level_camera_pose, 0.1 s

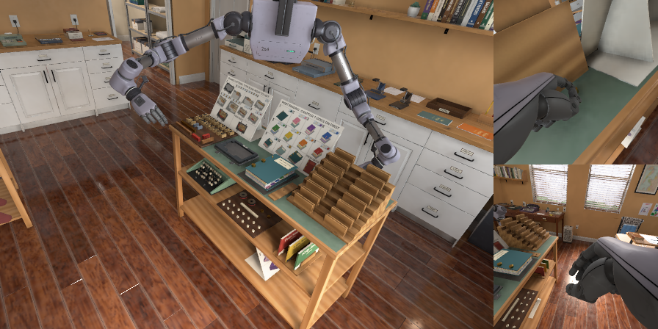R -308 559 1099, 50 85 18, 55 -15 -82, 14, tips 15 32 125, 22 62 125, 5 61 126, -11 40 66, -27 37 60. L 619 851 1170, -10 97 24, 93 1 37, 0, tips 33 -78 95, 27 -114 120, 5 -41 64, -11 -38 59, -27 -36 54. Base. Camera 867, 5 56 82, 100 -8 0
R423640525550585518555485418014t500500500i500500500m500500500r500500500l500500500 L655713543490597524593501537000t500500500i500500500m500500500r500500500l500500500 B500500500

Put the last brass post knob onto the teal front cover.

L657713544491597524593500537000i499509503
